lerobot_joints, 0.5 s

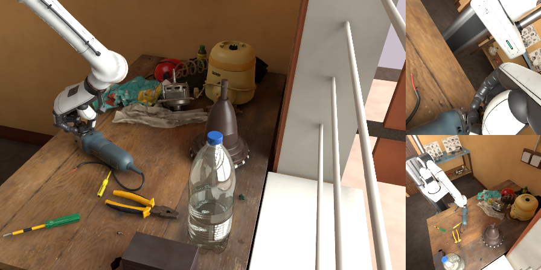R joints 1 40 100 -11 93 143, 484 55 823, 3 28 -96, -99 12 1, 0, tips 24 55 155, 27 77 157, 9 62 102, -14 57 91, -30 55 82. Torso joints 534. Base. Camera 711 -999 1511, 14 81 -56, 99 -15 3
{"j1.pos": 1.3, "j2.pos": 40.1, "j3.pos": 100.2, "j4.pos": -10.7, "j5.pos": 92.6, "j6.pos": 143.4, "grip.pos": 0, "thumb_x.pos": 23.9, "thumb_y.pos": 55.4, "thumb_z.pos": 154.6, "index_x.pos": 26.5, "index_y.pos": 77.1, "index_z.pos": 156.6, "middle_x.pos": 8.9, "middle_y.pos": 61.7, "middle_z.pos": 101.5, "ring_x.pos": -13.9, "ring_y.pos": 57.1, "ring_z.pos": 90.5, "little_x.pos": -29.8, "little_y.pos": 55.2, "little_z.pos": 81.6, "t1.pos": 534.4, "forward.pos": 0.0, "left.pos": 0.0, "turn_left.pos": 0.0}

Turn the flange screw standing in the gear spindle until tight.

{"j1.pos": 5.6, "j2.pos": 37.5, "j3.pos": 105.2, "j4.pos": 1.1, "j5.pos": 86.0, "j6.pos": 152.8, "grip.pos": 0, "thumb_x.pos": 25.1, "thumb_y.pos": 61.5, "thumb_z.pos": 151.6, "index_x.pos": 27.4, "index_y.pos": 71.4, "index_z.pos": 153.9, "middle_x.pos": 9.0, "middle_y.pos": 61.8, "middle_z.pos": 92.9, "ring_x.pos": -13.8, "ring_y.pos": 58.0, "ring_z.pos": 82.8, "little_x.pos": -29.6, "little_y.pos": 57.2, "little_z.pos": 75.1, "t1.pos": 534.3, "forward.pos": 0.1, "left.pos": 0.1, "turn_left.pos": 0.0}
